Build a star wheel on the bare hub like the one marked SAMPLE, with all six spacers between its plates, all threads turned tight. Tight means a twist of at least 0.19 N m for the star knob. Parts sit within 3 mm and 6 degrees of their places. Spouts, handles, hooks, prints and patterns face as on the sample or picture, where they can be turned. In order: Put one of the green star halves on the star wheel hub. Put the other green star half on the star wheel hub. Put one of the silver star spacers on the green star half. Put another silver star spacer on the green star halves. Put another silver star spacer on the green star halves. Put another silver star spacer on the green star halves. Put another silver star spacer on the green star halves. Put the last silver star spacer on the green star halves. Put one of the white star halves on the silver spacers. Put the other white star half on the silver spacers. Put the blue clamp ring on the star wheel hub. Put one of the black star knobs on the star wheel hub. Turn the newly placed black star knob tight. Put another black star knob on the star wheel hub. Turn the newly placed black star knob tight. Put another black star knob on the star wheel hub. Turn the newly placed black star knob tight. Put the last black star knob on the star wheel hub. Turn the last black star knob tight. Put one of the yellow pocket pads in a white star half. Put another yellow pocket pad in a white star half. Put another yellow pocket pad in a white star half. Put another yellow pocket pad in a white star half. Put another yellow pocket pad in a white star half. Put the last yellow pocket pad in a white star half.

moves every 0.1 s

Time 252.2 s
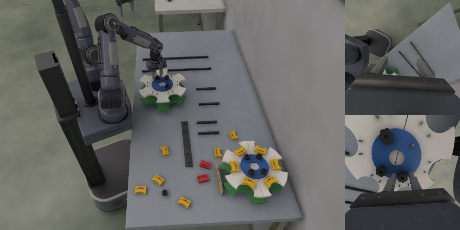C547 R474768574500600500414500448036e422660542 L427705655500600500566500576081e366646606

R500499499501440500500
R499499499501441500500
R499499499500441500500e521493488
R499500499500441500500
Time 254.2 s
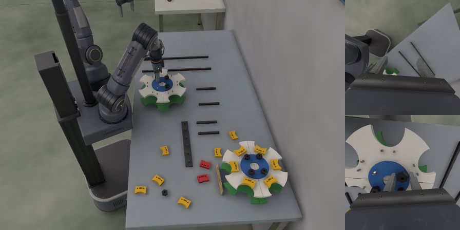C547 R473768574500600499468501595036e468659515 L427705655500600500566500576081e366646606

R499499498501441500478
R500499499501441500500
R500500499500445500500
R500500499500467500500
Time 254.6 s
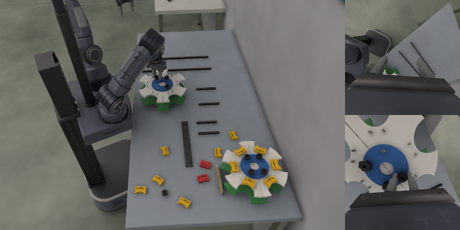C547 R473768574500600500409500541027e475663511 L427705655500600500566500576081e366646606

hold
R500500499500498500500
hold
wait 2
R499500499500525500500e490493505
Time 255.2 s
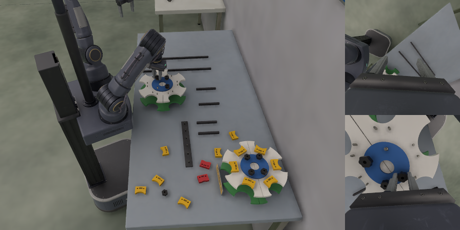C547 R473768574500600500407500537027e476663510 L427705655500600500566500576081e366646606

R499500499500550500500
R499500499500558500500
R499500499500558500500
R499500499500559500500
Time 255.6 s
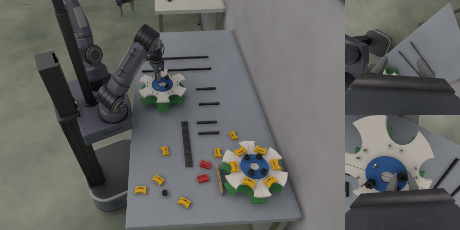C547 R473768574500600500463500593027e469659514 L427705655500600500566500576081e366646606

R499500499500560500500
R499500499500560500500
R499500499500559500500
R499500499500559500500e479494512
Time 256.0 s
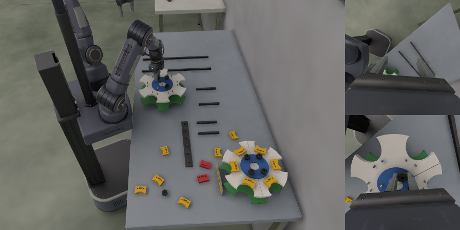C547 R473768574500600500551500586027e462656518 L427705655500600500566500576081e366646606

R499500499500555500500
R499500499500544500500
R499500499500527500500
R499500499500521500500
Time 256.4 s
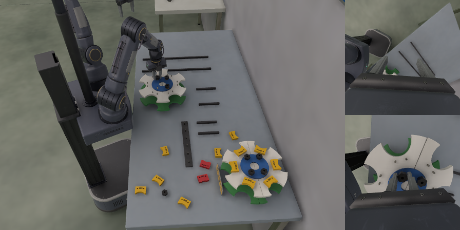C547 R473768574500600500592500538027e455654521 L427705655500600500566500576081e366646606

R499500499500520500500
R499500499500519500500
R499500499500521500500
R499500499500536500500
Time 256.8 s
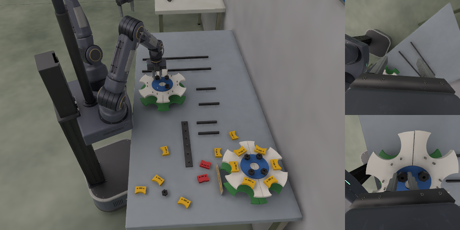C547 R473768574500600500600500508027e452654523 L427705655500600500566500576081e366646606

R499500499500551500500
R499500499500558500500
R499500499500556500500e479501513
R499500499501543500500
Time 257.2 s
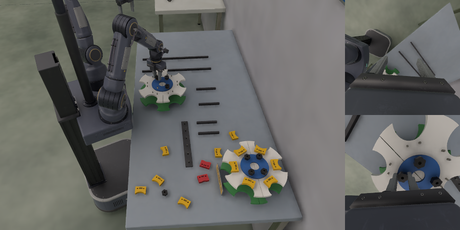C547 R474768574500600499574500433027e444653528 L427705655500600500566500576081e366646606

R499500499501527500500
R499500499500521500500
R499500499500520500500
R499500499501519500500
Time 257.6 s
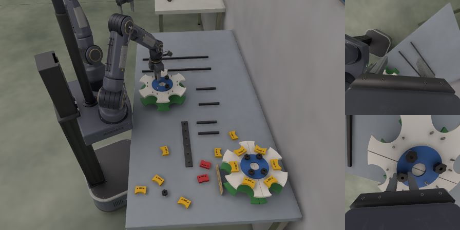C547 R474768574500600500545500411027e440654530 L427705655500600500566500576081e366646606

R500500499501522500500
R500500499500536500500
R500500499500551500500e479505514
R500500499501557500500
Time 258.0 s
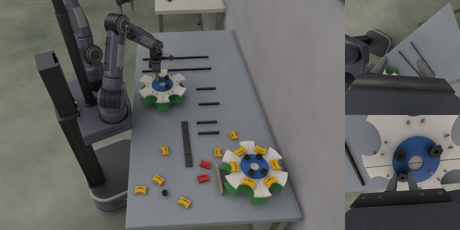C547 R474768574500600500493500400027e434655534 L427705655500600500566500576081e366646606

R500500499500559500500
R500500499500560500500
R500500499500557500500
R500500499500542500500
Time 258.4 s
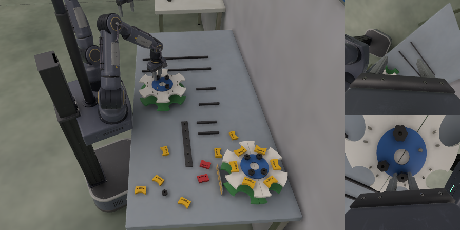C547 R473768574500600500418500443027e425658540 L427705655500600500566500576081e366647606

R500500499500527500500
R500500499500520500500
R500500499500519500500e490506507
R500500499500519500500
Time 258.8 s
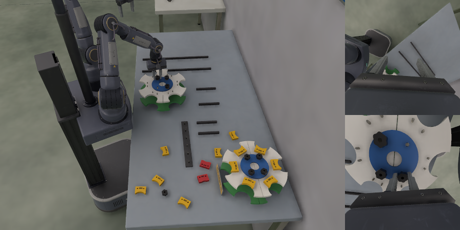C547 R473768574500600500403500476027e420661543 L427705655500600500566500576081e366647606

R500500498500522500510
R500501498500536500500
R500501498500547500500
R500500498500533500500
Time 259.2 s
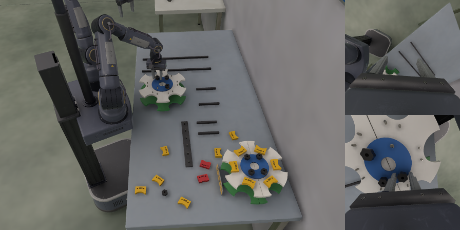C547 R474768574500600500404500527037e415665547 L427705655500600500566500576081e366647606

R499500498500512500500
hold
hold
hold
hold
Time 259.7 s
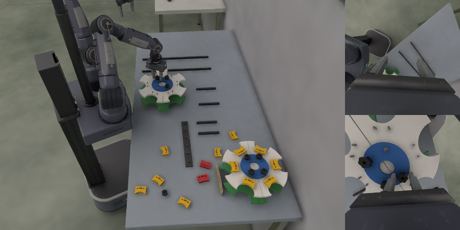C547 R473768574500600500407500537037e414666548 L427705655500600500566500576081e366647606

R500499499500475500500
R500499499500450500500
R500499499500441500500e520485486
R500499499500442500500
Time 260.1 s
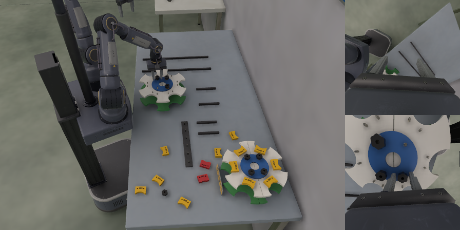C547 R474768574500600500405500468037e420661544 L427705655500600500566500576081e366646606

R500499499501442500500
R500499499501441500500
R499499499500441500500
R499499499500442500500e520494488
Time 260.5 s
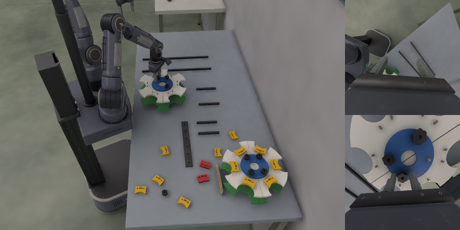C547 R474768574500600500466500406037e431656536 L427705655500600500566500576081e366646606

R499499499500441500500
R499500499500441500500
R500500499500441500500
R500499499500440500500
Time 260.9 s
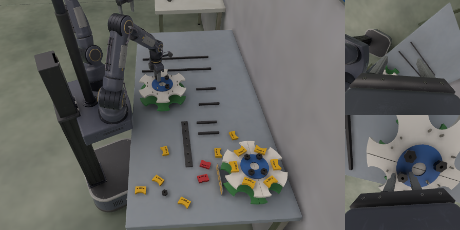C547 R474768574500600499553500415037e440654531 L427705655500600500566500576081e366646606

R499499499500442500500
R499499499501442500500
R499499499500442500500
R499499499500441500500e518502490
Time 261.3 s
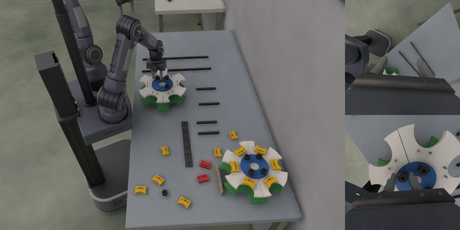C547 R473768574500600500599500487037e450654524 L427705655500600500566500576081e366646606

R499500498500441500500
R499500498500440500500
R500499498500441500500
R500499499500441500500
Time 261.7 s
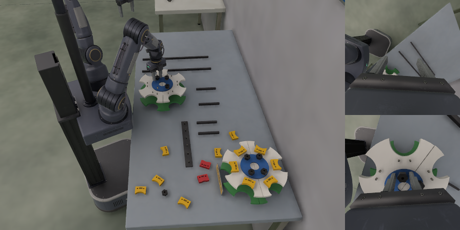C547 R473768574500600500571500570037e458655520 L427705655500600500566500576081e366646606

R499500499500442500500
R499500498500441500500e516505492
R500499498501442500500
R500499499501441500500
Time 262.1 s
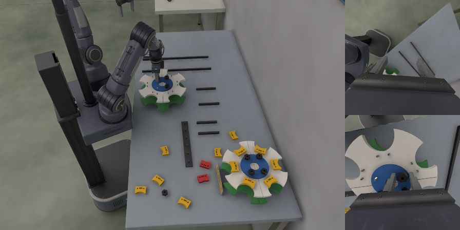C547 R473768574500600500490500599037e466658516 L427705655500600500566500576081e366646606

R500500499500440500500
R499500499500442500478
R499499498500441500500
R500499498500445500500
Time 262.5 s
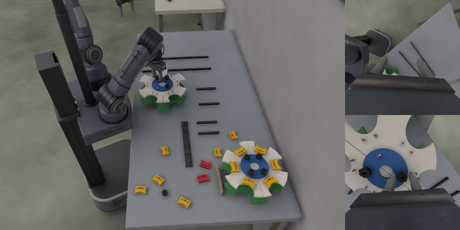C547 R473768574500600500417500555037e474662512 L427705655500600500566500576081e366646606

R500500499500467500500
R500500499501487500500
hold
hold
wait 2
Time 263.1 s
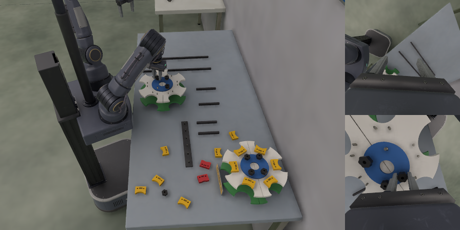C547 R473768574500600500407500536027e476664510 L427705655500600500566500576081e366646606

R499500499500526500500
R499500499500550500500e483490509
R499500499500559500500
R499500499500559500500
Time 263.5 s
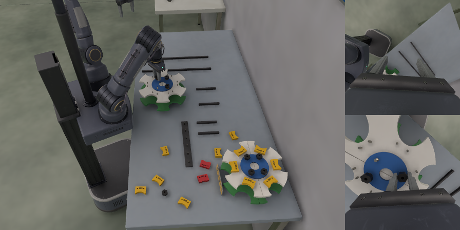C547 R473768574500600500443500582027e471660513 L427705655500600500566500576081e366646606

R499500499500559500500
R499500499500558500500
R499500499500560500500
R499500499500559500500
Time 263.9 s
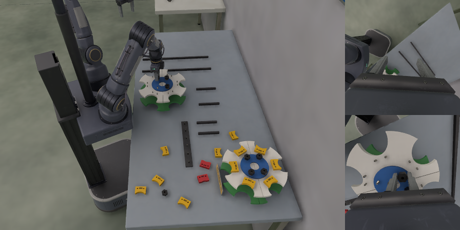C547 R473768574500600500530500595027e463657517 L427705655500600500566500576081e366646606

R499500499500558500500e481494511
R499500499500560500500
R499500499500559500500
R499500499500558500500
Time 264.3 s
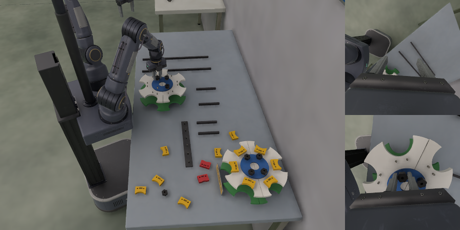C547 R473768574500600500593500537027e455654521 L427705655500600500566500576081e366646606

R499500499500559500500
R499500499500560500500e478498513
R499500499500558500500
R499500499500558500500
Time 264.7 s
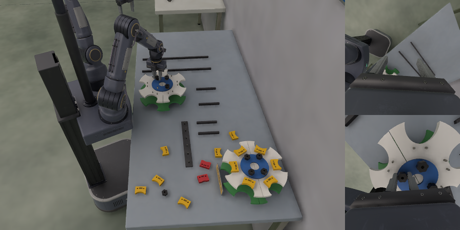C547 R474768574500600499587500450027e446654527 L427705655500600500566500576081e366646606

R499500499501560500500
R499500499500558500500
R500500499500558500500e477504515
R500500499500559500500
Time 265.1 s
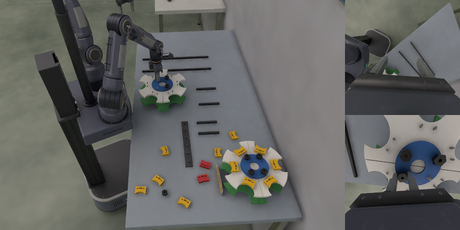C547 R474768574500600500516500401027e437654532 L427705655500600500566500576081e366646606

R500500499500560500500
R500500499500560500500
R500500499500558500500
R500501499500560500500
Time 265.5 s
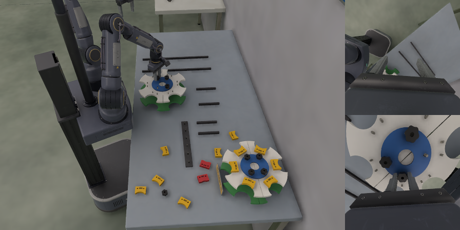C547 R474768574500600500433500426027e427657539 L427705655500600500566500576081e366646606

R500501498500560500500e474513518
R499501498500560500510
R499501498500559500500
R499501498500554500500
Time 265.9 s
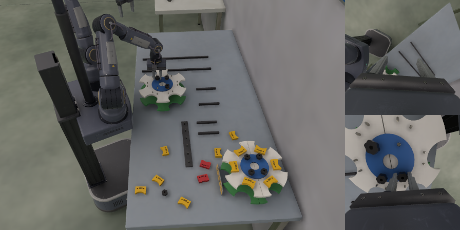C547 R473768574500600500400500508027e417663546 L427705655500600500566500576081e366646606

R500500499500534500500
hold
R499500498
hold
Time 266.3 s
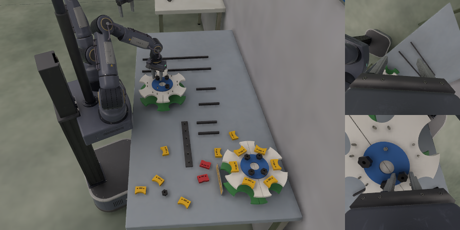C547 R473768574500600500407500537037e414666548 L427705655500600500566500576081e366646606

hold
hold
R500500498500477500500
R500500498500454500500
R501499499500446500500
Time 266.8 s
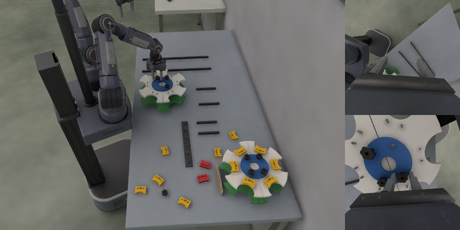C547 R473769574500600500400500503037e418663545 L427705655500600500566500576081e366646606

R500499499500446500500
R499499499500445500500e518489487
R499499499501445500500
R500499499501445500500
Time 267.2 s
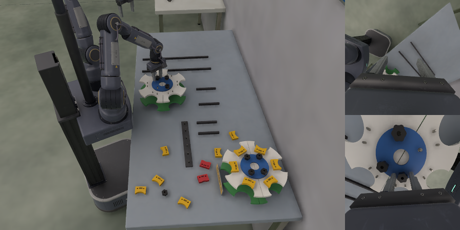C547 R473769574500600500430500429037e427658539 L427705655500600500566500576081e366646606

R500499499500444500500
R500500499500445500500
R499499499500445500500
R499499499500446500500
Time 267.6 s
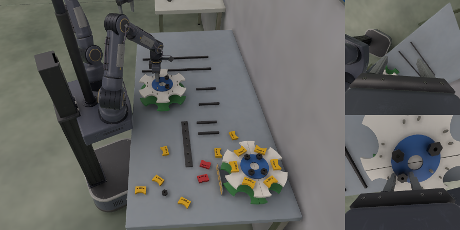C547 R474769574500600500506500400037e437655533 L427705655500600500566500576081e366646606

R499499499500444500500e518498489
R500499499500445500500
R499500499500446500500
R499500499500446500500
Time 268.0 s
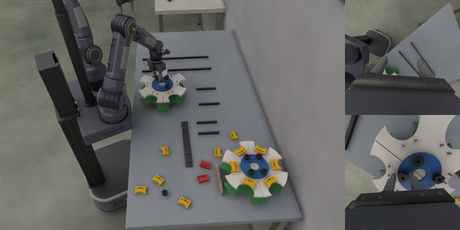C547 R473769574500600500579500439037e445654528 L427705655500600500566500576081e366647606

R499499498500446500500
R500499499501445500500
R500499499500445500478
R499500498500446500500
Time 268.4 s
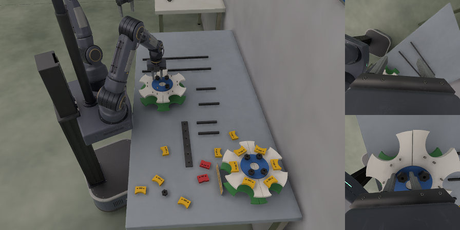C547 R473769574500600499598500518037e454655522 L427705655500600500566500576081e366647606

R499499498500449500500e514502492
R499499499500469500500
R499499499500490500500
hold
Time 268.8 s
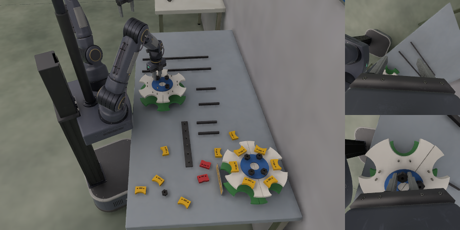C547 R473769574500600500579500562027e458655520 L427705655500600500566500576081e366646606

R500499499500500500500
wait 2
R500499499500523500500
R500499499500547500500
R500500499500556500500
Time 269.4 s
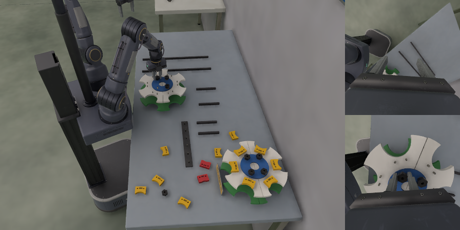C547 R473769574500600500595500531027e455655522 L427705655500600500566500576081e366646606

R499500499500554500500
R499500499500555500500
R499500499500555500500
R499500499500556500500e478500513
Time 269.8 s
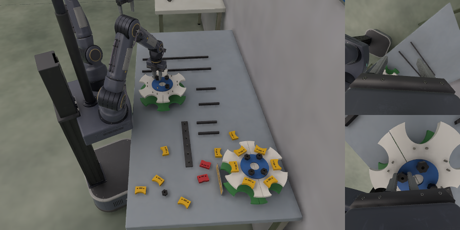C547 R474769574500600500587500451027e447654526 L427705655500600500566500576081e366646606

R499500499500556500500
R499500499500555500500
R499500499500554500500
R499500499500554500500
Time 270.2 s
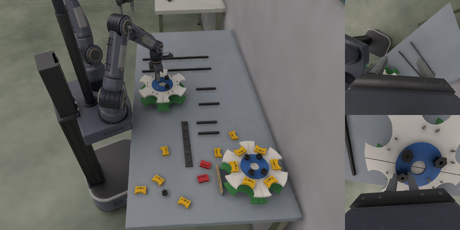C547 R474769574500600500522500402027e438654532 L427705655500600500566500576081e366646606

R499500499500553500500
R499500499500540500500e483505512
R499500499500525500500
R499500499500519500500
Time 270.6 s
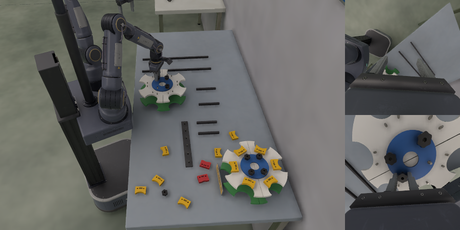C547 R474769574500600500462500407027e431656536 L427705655500600500566500576081e366646606

R499500499500518500500
R499500499500518500500
R499500499500521500500
R499500499500533500500
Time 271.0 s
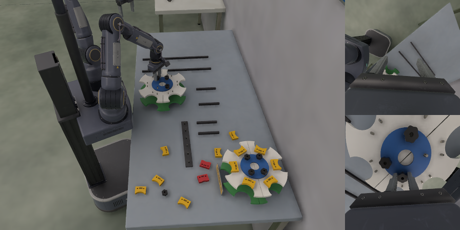C547 R474769574500600500437500423027e428657539 L427705655500600500566500576081e366646606

R499500499500545500500
R499499499500496500500
hold
hold
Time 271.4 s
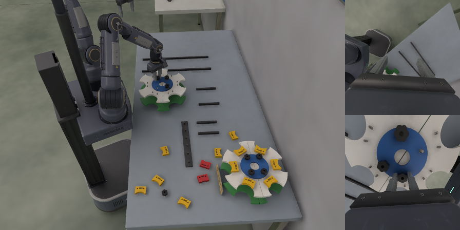C547 R474769574500600500427500432027e426658539 L427705655500600500566500576081e366646606

hold
hold
R499499499500509500500
R499499499501517500500
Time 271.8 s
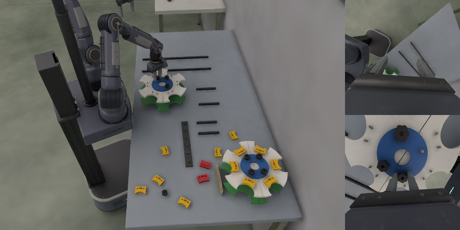C547 R474769574500600500424500435027e426658540 L427705655500600500566500576081e366646606

R499499499501513500500
hold
hold
R499499499500511500500
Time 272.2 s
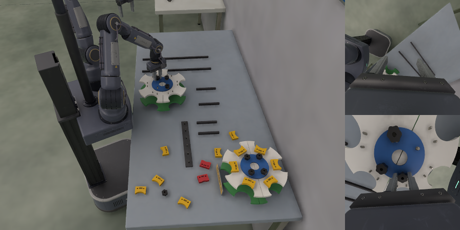C547 R474769574500600500417500444027e425658540 L427705655500600500566500576081e366646606

R499499499500519500500
R499499499500514500500
hold
hold
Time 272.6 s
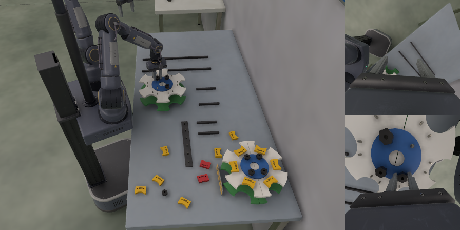C547 R474769574500600500409500459027e423659542 L427705655500600500566500576081e366646606

R500499499500502500511
hold
hold
hold
hold
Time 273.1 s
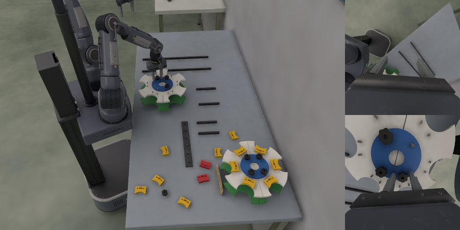C547 R474768574500600500408500460038e423660542 L427705655500600500566500576081e366646606

hold
R499500498
hold
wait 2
R500489498
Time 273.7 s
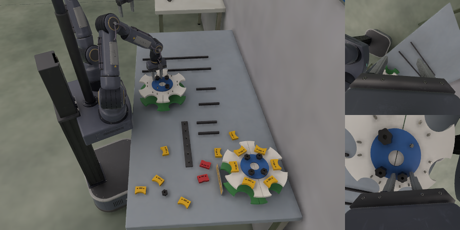C547 R473768574500600499408500460038e423660542 L427705655500600500566500576081e366646606

R501479495501499500504
R506476481501496500500
R512478463500493500500e504483474
R517487449500491500500
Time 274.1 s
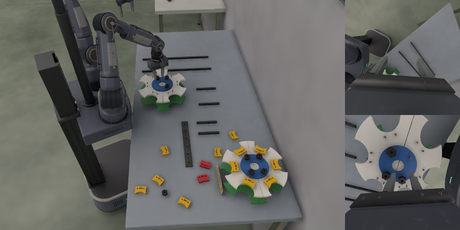C547 R477759563500600500411500454042e423654533 L427705655500600500566500576081e366646606

R519495440500489500500
R519501436500488500500
R518503436499488500500
R516505436499488499500
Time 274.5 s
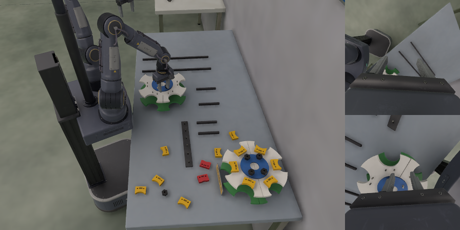C547 R485759536500600500421500439042e432647518 L427705655500600500566500576081e366646606

R514506437500488499500
R512507437500488500500
R511508435499488500500
R510508437499488499500
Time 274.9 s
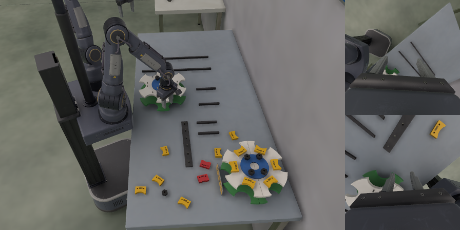C547 R490763509500600501434500425042e441644500 L427705655500600500566500576081e366646606

R509509436499488499500
R507510436499488500500
R505511437499489500500
R504512436499488500500
